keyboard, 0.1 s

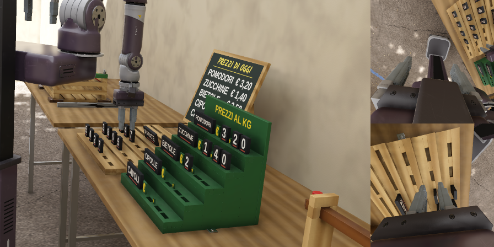R -161 415 1710, 1 100 -1, -92 0 -39, 28. L -499 91 1837, 0 100 0, 93 0 -37, 94. Base. Camera 545, 2 22 98, 100 -9 0

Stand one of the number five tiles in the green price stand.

R> a9 f9 w19
